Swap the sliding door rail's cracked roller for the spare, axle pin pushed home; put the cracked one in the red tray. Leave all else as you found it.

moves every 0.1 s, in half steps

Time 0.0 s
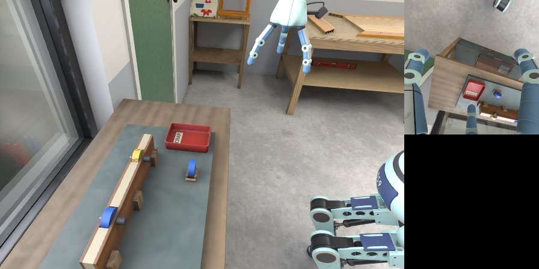C538 R550559415500600500472500404142t500418647i571541647m429541647e634492393

hold
B504502500
B513506500
B526511500
B539516500
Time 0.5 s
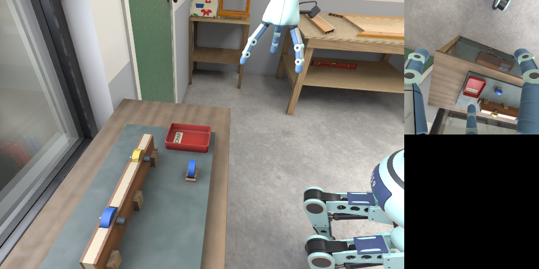C538 R542558414499600500472500404142t500418647i571541647m429541647e628492392

B548520500
B552522500
B554523500
B553522500
B549521500
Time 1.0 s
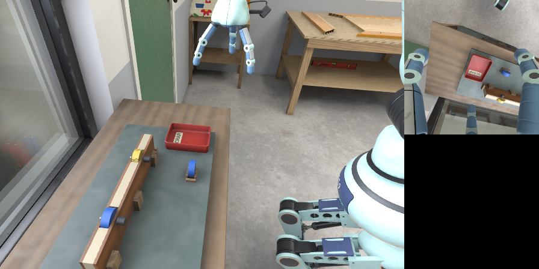C538 R510559410500600500472500404142t500418647i571541647m429541647e597492388

B539517500
B529512500
B517507500
hold
hold
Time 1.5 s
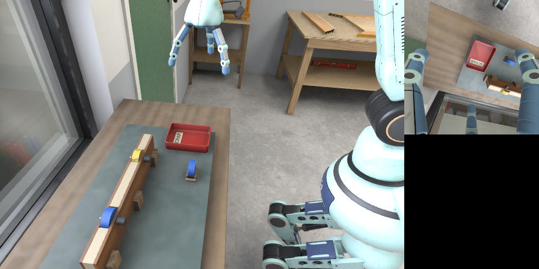C538 R498559408500600500472500404142t500418647i571541647m429541647e582493386

hold
hold
hold
hold
hold
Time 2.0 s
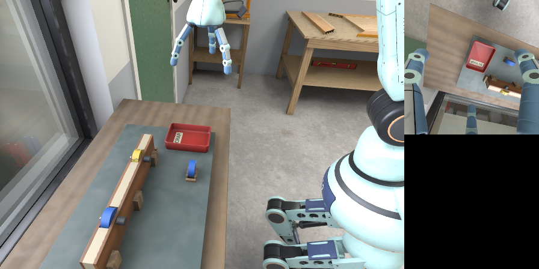C538 R499559408500600500472500404142t500418647i571541647m429541647e582492387

R497504495498504501500t500509500i492495500m508495500
R494508487498510501500t500512500i490494500m510494500
R488516476498518504500t500511500i491495500m509495500
R484522467496526508500t500508499i491495499m509495499
R481526462494532509500t500506500i491495500m509495500
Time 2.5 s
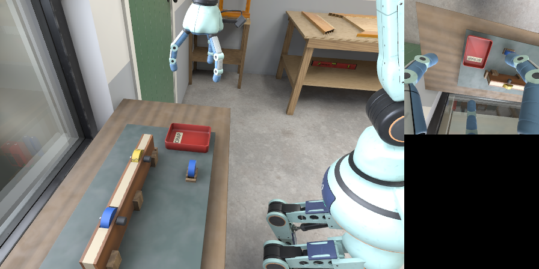C538 R495563402495600498457496410116t500433647i557533647m443533647e582492386

R480530458494536509500t500505500i491495500m509495500
R479532456494536509500t500506500i490494500m510494500
R478532454492538510500t500507500i490494500m510494500
R478530454492536510500t500508500i490494500m510494500
R479530456494536509500t500508500i490494500m510494500
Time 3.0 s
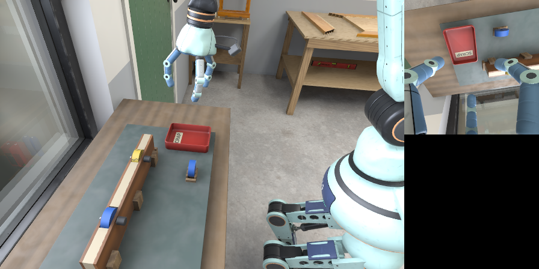C538 R489571390485599496429486431086t500444647i542524647m458524647e582492384

R478532454494536509500t500508500i490494500m510494500
R478532454492536510500t500508500i489494500m511494500
R478530454492538510500t500509500i489494500m511494500
R479528456494536509500t500512500i489494500m511494500
R478532454494536509500t500512500i489494500m511494500
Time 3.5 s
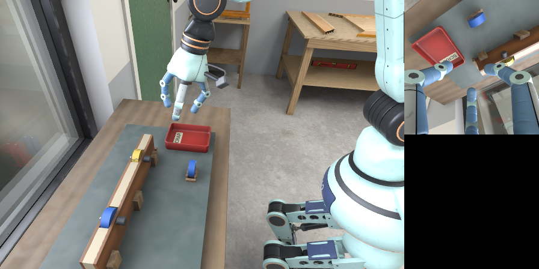C538 R482580378476597497411476460052t500459647i526515647m474515647e580493381

R476532455492536510500t500512500i489494500m511494500
R478532454492538510500t500513500i495497500m505497500
R479530456494536509500t500513500i495497500m505497500
R480530453494536509500t500513500
R479530456492534510500t500505498i491495496m509495496
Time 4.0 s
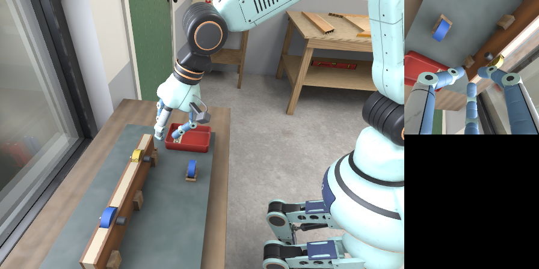C538 R476589365467594501406467494024t500479647i517510647m483510647e576495378

R483524465494528509500t500504499i498499499m502499499
R487518475496522505500t500505498i493496497m507496497
R493512483498514504500t500502501i503501502m497501502
R495508489498510504500t500501499i497498499m503498499
Rt500499501i504502501m496502501
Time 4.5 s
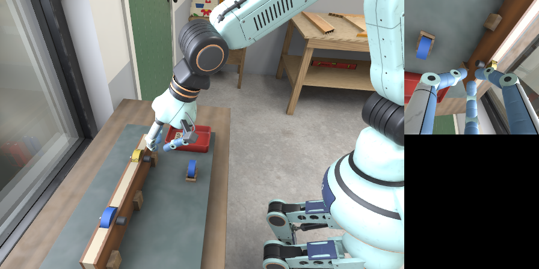C538 R473592360463593504408462510015t500482645i513507645m487507645e572497375

R499500498i503502501m497502501
hold
hold
R499512498
R495524493
